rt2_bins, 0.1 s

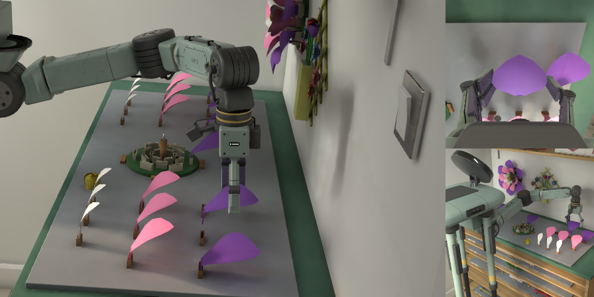R 742 -345 114, 8 0 -100, -1 -100 0, 94. Base. Camera 668 -1512 695, 4 92 -39, 100 -1 8

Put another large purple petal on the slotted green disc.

0 124 138 129 128 127 118 56 128 128 128
